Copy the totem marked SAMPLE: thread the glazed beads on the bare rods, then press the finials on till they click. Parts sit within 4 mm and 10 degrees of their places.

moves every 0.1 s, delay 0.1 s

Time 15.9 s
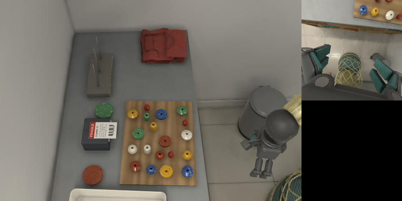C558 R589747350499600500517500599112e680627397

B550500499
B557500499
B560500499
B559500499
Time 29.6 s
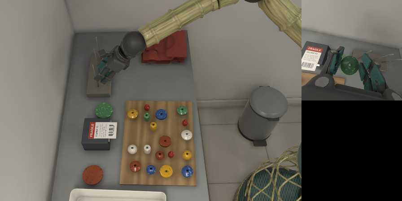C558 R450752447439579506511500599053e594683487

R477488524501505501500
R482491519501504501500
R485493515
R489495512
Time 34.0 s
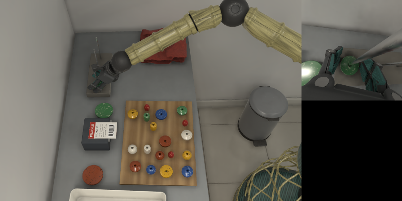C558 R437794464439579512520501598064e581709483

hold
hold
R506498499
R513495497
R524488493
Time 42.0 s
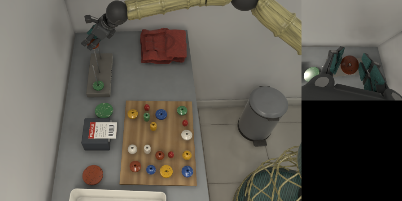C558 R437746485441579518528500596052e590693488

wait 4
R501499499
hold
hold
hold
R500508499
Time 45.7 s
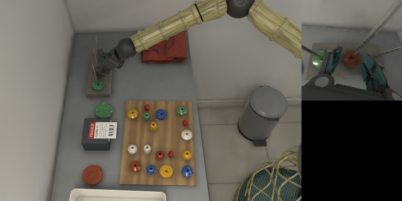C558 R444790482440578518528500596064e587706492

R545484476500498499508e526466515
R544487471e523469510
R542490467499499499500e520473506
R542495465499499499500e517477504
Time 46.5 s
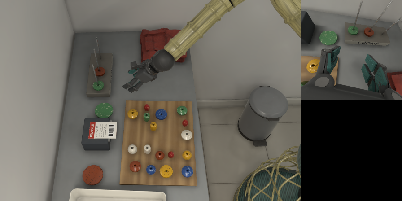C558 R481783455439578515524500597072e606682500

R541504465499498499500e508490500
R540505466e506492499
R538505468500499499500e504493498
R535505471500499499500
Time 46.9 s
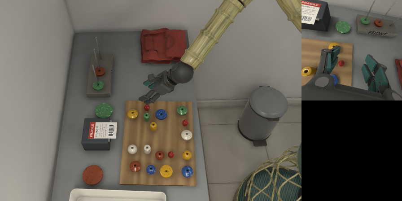C558 R499785440439578513522501598072e609677501

R530504474500499499500
R525503478500499499500
R520503482
R515502487
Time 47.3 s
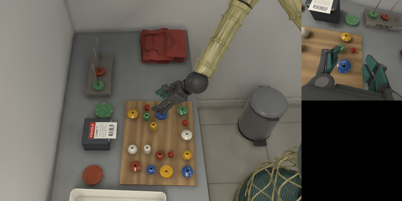C558 R512787429439578512521500598072e610674498

R511502490
R507501494
R503500497
R501500499
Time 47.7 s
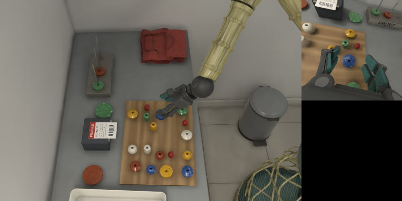C558 R515787426439579512520500598072e609674497

hold
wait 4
R499500500
hold
hold
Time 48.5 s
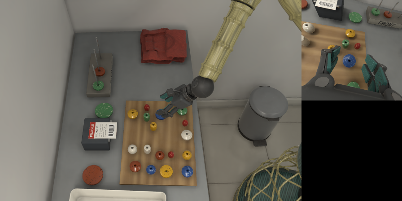C558 R515787426440579512520500598072e609674497

hold
R498507501
R494516502
R490524502e486518501
R490528502
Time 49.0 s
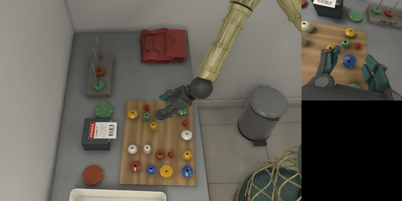C558 R513792427440579512521500598072e606678497

R492523502
R495515501
R498507499
hold
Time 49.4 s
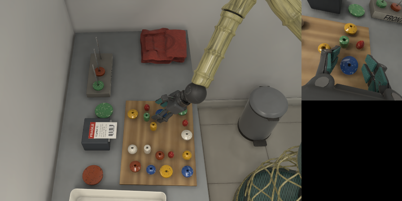C558 R510801428440579512521500598072e602683497

hold
R500499500500499500475
hold
R500499500500500500500
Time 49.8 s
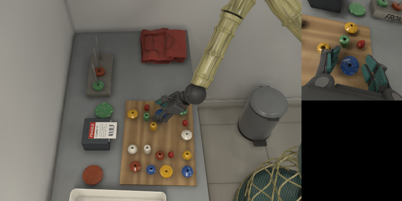C558 R510801428440579512520500598066e602683497

hold
hold
hold
R500494499500500500493
R499486500500500500504
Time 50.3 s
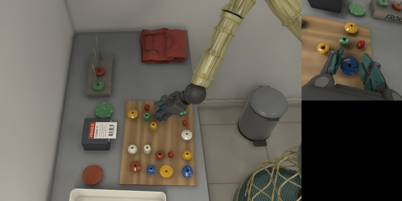C558 R510801428440579512520500598053e602683497

R497472504
R492461508
R484457517500501500500e520480505
R476460525500502500500e517487507
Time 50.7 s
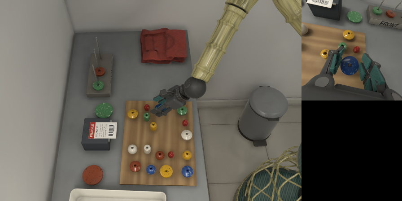C558 R508790429439579512520501598053e607676497

R470467531500502500500e513492506
R467473534500502500500e508497505
R465476536500503501500e504501505
R464478537500503501500e501504505
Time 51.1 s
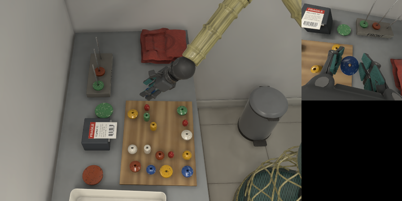C558 R496775442440579513523501597053e613672500

R464481537501502500500e498506503
R464482537501502500500e495508502
R464483537500503501500e493509501
R464484537500503501500e491511500
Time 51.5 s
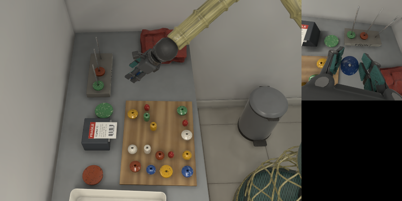C558 R480766459441579516526500597053e612675502

R463484538501503501500e489513499
R463485538501503501500e487514497
R463485537e486515496
R464485537500502501500e484517495
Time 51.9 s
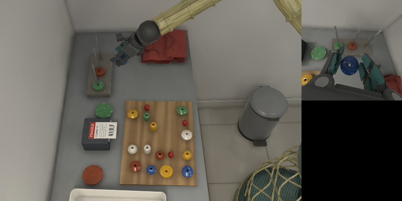C558 R464760476442579518530500595053e607681501

R465485536500503501500e482518493
R466486534501503501500e480519490
R469488531
R473489527501501501500
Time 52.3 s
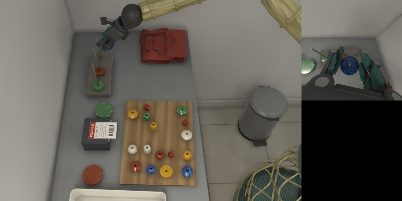C558 R449753493442579520534501594053e599689498

R478490523
R482492518501501501500
R486495513
R490496508
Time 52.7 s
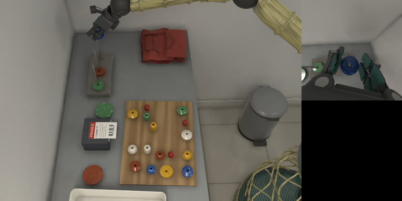C558 R438749505442579521535501594053e591697492

R494497504
R498498502
hold
R500499500
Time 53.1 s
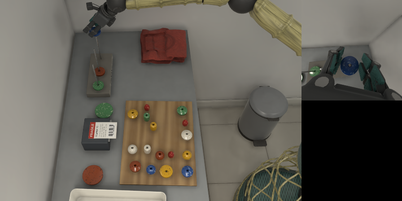C558 R436748506442579521535500594053e589699491

hold
hold
hold
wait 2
R501499498
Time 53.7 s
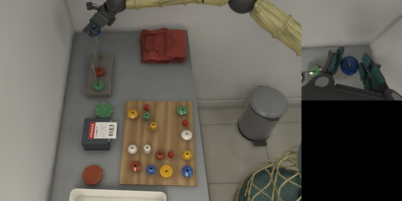C558 R436748507442579521535500594053e589699491

hold
hold
hold
R500509499
R500517499e499509504
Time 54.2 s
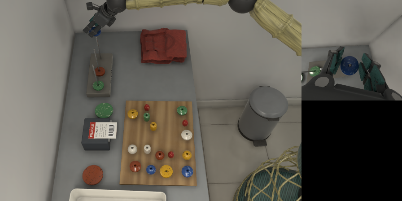C558 R436748506442579521535500594053e589698491

R500519499
R500515500
R501515500
R501520499
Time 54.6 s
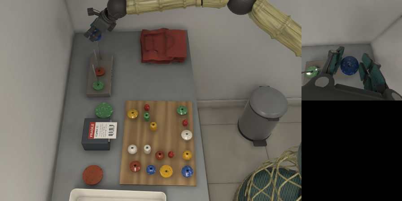C558 R436756506442579521535500594053e589702492

R500532499
R500542499
R500546499e496520504
R501544499e496520504
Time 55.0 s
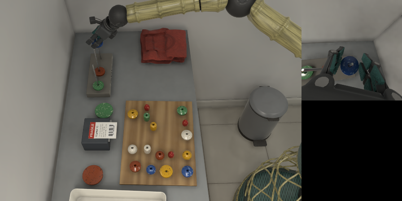C558 R436769506442579522535500594053e588706493

R501544499e496519502
R501540499e495518501
R501530499
R501519499
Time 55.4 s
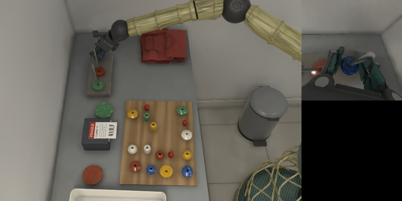C558 R436788506442579521535500594053e586715494

R501508499
hold
hold
R500500499500500500511
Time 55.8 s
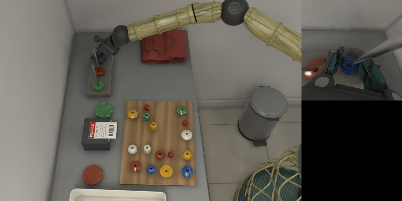C558 R436794506442578522535500594053e585717494

hold
hold
hold
R501499500
hold
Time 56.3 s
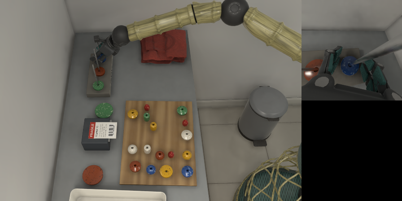C558 R436794506442578521535500594064e585717493

hold
hold
R505497498
R511494495
R522488489
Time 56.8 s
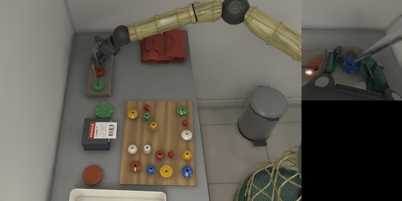C558 R437794506442578522535500594064e586716494

R531484481e522467516
R535482472e523465514
R535485465500500499494
R532488460
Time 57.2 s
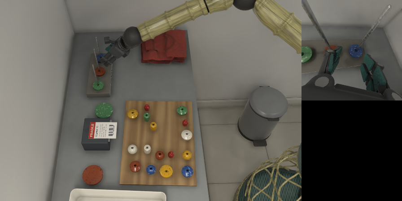C558 R450787496441578522535500594064e594702500

R529491455499499499500e512473498
R527493453499498499500e508477495
R525495453e505479492
R524496451500499499500e502481489
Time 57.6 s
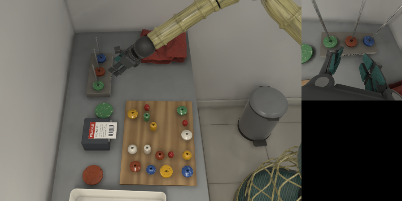C558 R463784477441578520533501594058e600689499

R524498451e501483488
R524498451500498499500e500484486
R524500452e499485485
R524501452500499499500e497487485
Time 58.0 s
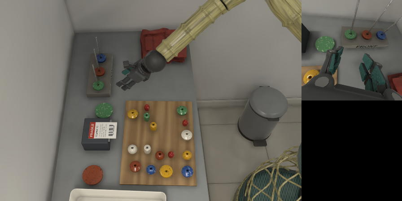C558 R475783453441578519532501595058e601679492

R524501451500498499500e496488484
R524501452e496488482
R524502451e494490481
R524503452500499500500e493491480
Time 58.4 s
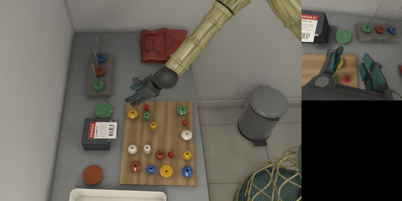C558 R484783435441579518530500595058e599675486

R523503452500498500500e493491479
R524502452e493492478
R524502452500499499500e492493476
R524503453500498499500
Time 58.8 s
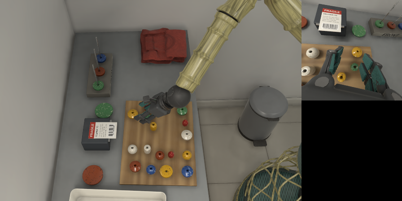C558 R494784414440578517528500596058e596671477

R523503453
R523503455500499500500
R522502457e491497475
R519502462
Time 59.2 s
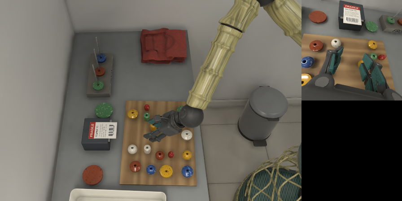C558 R504786394440578516526500597058e592668465

R516503467
R514502472500499500500
R512501477
R509500483
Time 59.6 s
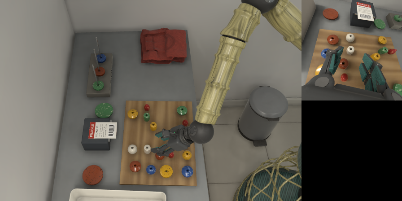C558 R511786380440578516526500597058e589667454

R506501488
R503501494
R502500497
hold
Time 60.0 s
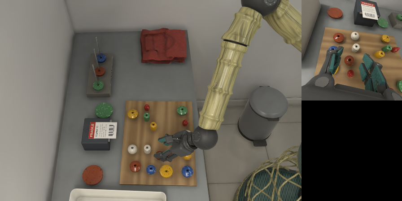C558 R513787375440578516525500597058e588667450

hold
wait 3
R499500500
hold
hold
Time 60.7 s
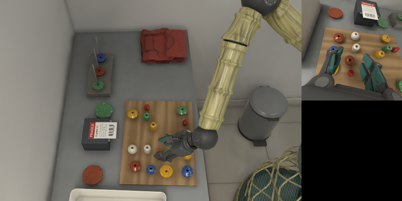C558 R513787375440578516525500597058e588667450

R501500500
hold
R500501500e499504504
R498508501e496507503
R495516503e492511500
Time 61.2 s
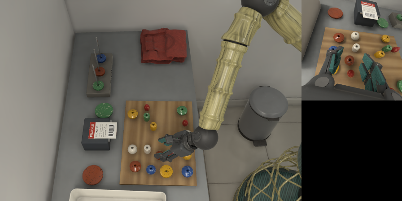C558 R513787375440578516525500597058e588668451

R492523503
R491527502
R492523501
R495515501
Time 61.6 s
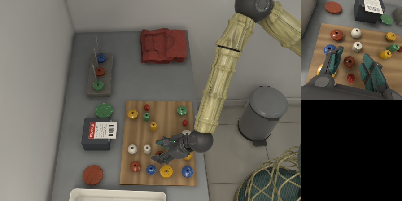C558 R510796377440579516525500597058e584673449

R498507501
hold
hold
R501500500500500500475
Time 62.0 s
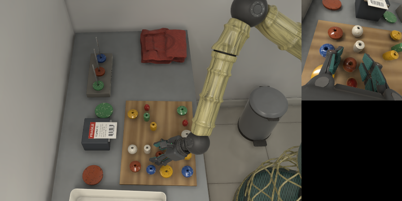C558 R508801377440578516525500597058e582676448

hold
R500499500
hold
hold
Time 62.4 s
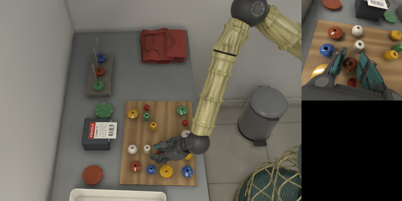C558 R508800377440579516525500597038e582676449

hold
R500494500500500500494
R500487500
R498474503e511487510
R494464508e515483515
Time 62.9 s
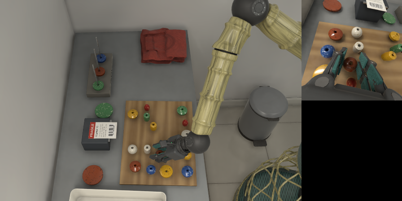C558 R508798377440578516525500597038e583674449

R486460516
R479461524500499500500
R474468531
R471474535e512498527
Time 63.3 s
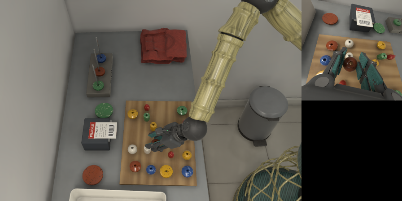C558 R503782384440579515525500597038e590667457

R469478537e509503527
R468480537500499500500e507504524
R468481537e506504522
R469483538e505506520
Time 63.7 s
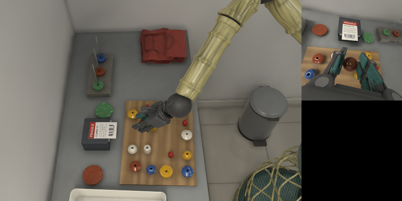C558 R490772400440579514524500597038e595667468

R468485539500499501500e504508519
R468485539e503510518
R468486538e501511516
R468486538e499513515
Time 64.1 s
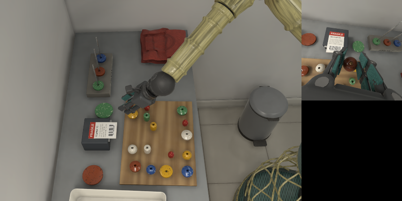C558 R476765417440579514523500597038e596671476

R467486538500499500500
R467487539
R468487539500499501500
R468486538e495517509
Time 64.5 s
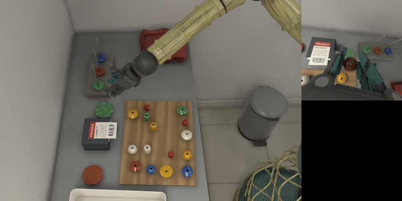C558 R461759434441579513522501598038e595677482

R469487536e494519508
R471488534500499501500
R475490530
R478490525
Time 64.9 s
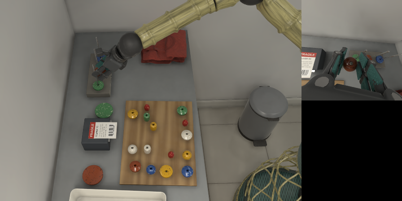C558 R448754451440579512520501598038e592685485

R482492521
R485494517
R489495513
R492495509
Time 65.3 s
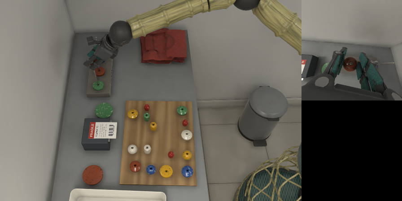C558 R440751461440579512520501598038e589690484

R496497504
R498499501
Re499504502
hold
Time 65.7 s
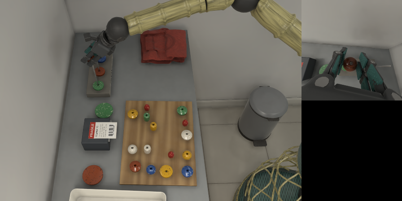C558 R437749464440579512520501598038e588691483

hold
hold
hold
hold
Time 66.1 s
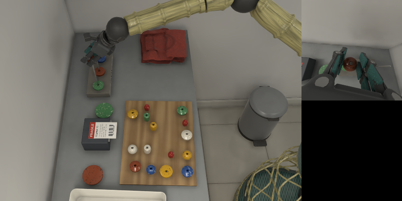C558 R437749464440579512520501598038e588692484

hold
R501498499
R501498499
hold
hold
